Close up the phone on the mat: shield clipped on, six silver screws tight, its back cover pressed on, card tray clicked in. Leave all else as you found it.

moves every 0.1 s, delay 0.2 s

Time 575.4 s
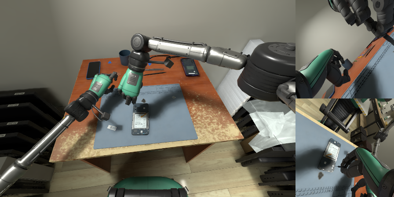C552 R487600326484597518474513404001t513535624i521550623m504552623r491533567l481534562e565537297 L463605355525564573463576447011t517471606i518435608m507456574r490460566l479461560e402586233 E500544

hold
hold
hold
R500500499
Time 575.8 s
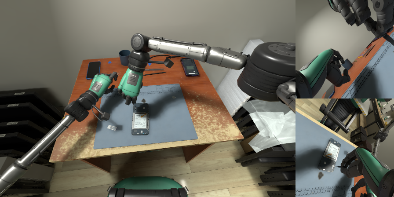C552 R487599326484597518474513404001t513535624i521550623m504552623r491533567l481534562e565537297 L463605355525564573463576447011t517471606i518435608m507456574r490460566l479461560e402586233 E500544

hold
R500501500
hold
hold
hold
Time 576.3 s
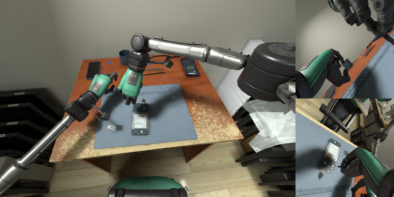C552 R487600326484597518474513404001t513535624i521550623m504552623r491533567l481534562e565538297 L463605355525564573463576447011t517471606i518435608m507456574r490460566l479461560e402586233 E500544

hold
hold
R500499499
R500498499
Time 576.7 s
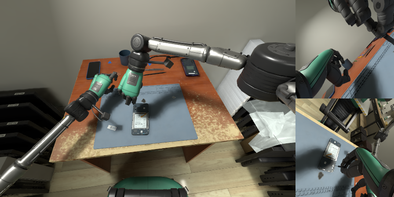C552 R487600326484597518474513404001t513535624i521550623m504552623r491533567l481534562e565538297 L463605355525564573463576447011t517471606i518435608m507456574r490460566l479461560e402586233 E500544

R500498500500502500500
R501499500500503500500
R501500500500503500500
hold
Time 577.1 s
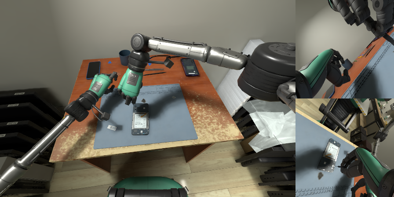C552 R487599326485597518472513405001t513535624i521550623m504552623r491533567l481534562e566537297 L463605355525564573463576447011t517471606i518435608m507456574r490460566l479461560e402585233 E500544

hold
R500501500
hold
hold
hold
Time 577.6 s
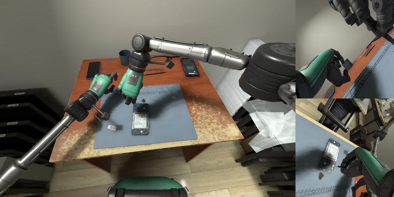C552 R487600326485597518471513405001t513535624i521550623m504552623r491533567l481534562e566538297 L463605355525564573463576447011t517471606i518435608m507456574r490460566l479461560e402586233 E500544

hold
hold
hold
hold
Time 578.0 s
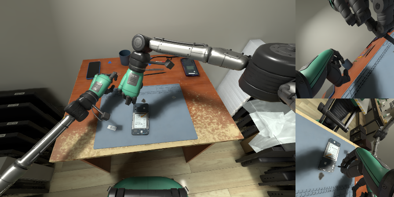C552 R487600326485597518471513405001t513535624i521550623m504552623r491533567l481534562e566538297 L463605355525564573463576447011t517471606i518435608m507456574r490460566l479461560e402586233 E500544

hold
hold
hold
hold
